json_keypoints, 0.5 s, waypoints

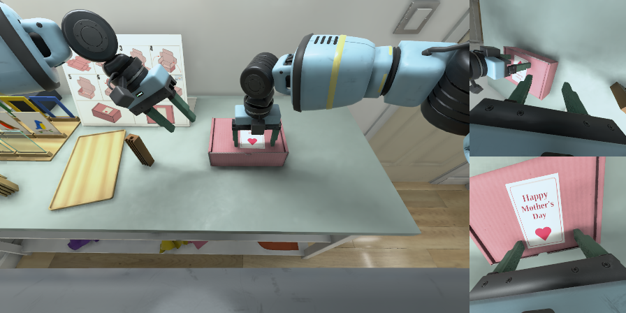R 551 -60 884, 2 -2 -100, 0 -100 2, 99. L 527 135 986, -1 -50 -87, 0 87 -50, 60. Base. Head 0 53. Camera 194 0 1284, 60 0 -80, 0 -100 0
{"right": {"points": [549.3, -57.1, 1003.5, 551.1, -0.7, 882.1, 551.4, -119.4, 885.0]}, "left": {"points": [528.3, 194.6, 1089.7, 527.3, 169.0, 965.9, 527.1, 100.1, 1005.7]}, "base": [0.0, 0.0, 0.000], "head": [-0.001, 0.925]}

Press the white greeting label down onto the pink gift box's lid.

{"right": {"points": [550.3, -56.2, 1000.4, 551.1, -7.5, 878.9, 551.4, -112.1, 882.0]}, "left": {"points": [528.9, 194.8, 1089.2, 527.8, 169.2, 965.4, 527.7, 100.2, 1005.2]}, "base": [0.0, 0.1, 0.000]}
